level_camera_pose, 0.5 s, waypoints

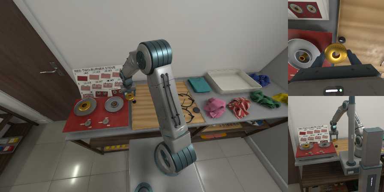R -119 624 510, 0 100 -1, 96 0 28, 73. Base. Camera 759, 0 78 63, 100 0 0
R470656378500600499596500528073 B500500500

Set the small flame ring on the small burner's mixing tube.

R442653365499600499591501541063
